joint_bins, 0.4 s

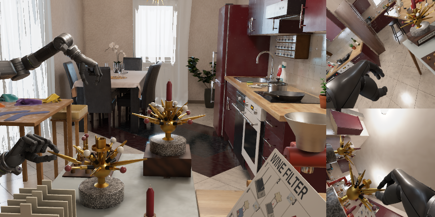R joints 23 56 -86 131 -89 -104 68, 342 -264 1051, 82 -57 -11, 33 31 89, 0, tips 15 37 124, 17 56 126, 6 44 67, -10 41 60, -22 40 54. L joints 76 68 -50 107 74 -79 26, 489 333 1184, 9 -2 -100, -98 18 -9, 27, tips 15 -26 124, 24 -68 125, 7 -68 125, -10 -40 66, -21 -39 60. Torso joints 371. Base. Camera 397 -1275 1391, 26 94 -20, 96 -26 2

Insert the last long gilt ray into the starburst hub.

122 129 137 121 121 134 136 0 128 128 128 128 128 128 128 128 128 128 128 128 128 128 128 128 128 128 128 128 128 128 72 128 128 128 128 128 128 128 128 128 128 128 128 128 128 128 127 128 128 128
